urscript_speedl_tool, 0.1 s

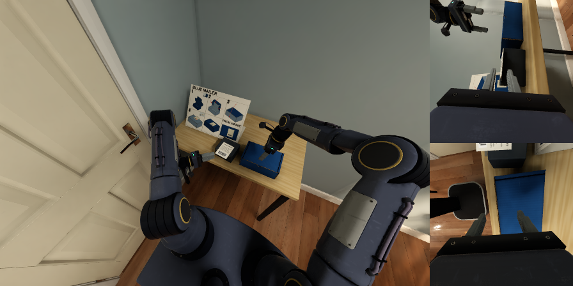R 252 616 420, -23 97 1, 46 10 88, 70. L -15 708 463, 96 0 29, 0 100 0, 25. Base. Camera 784, 0 79 62, 100 0 0

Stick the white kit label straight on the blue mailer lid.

speedl(in_tool([0.000, 0.000, 0.000, 0.00, 0.00, 0.00]), a=5) # right
rq_move(92) # right
speedl(in_tool([0.001, -0.001, 0.071, 0.00, 0.00, 0.00]), a=5) # left
rq_move(197) # left
set_base([0.000, 0.000, 0.00])
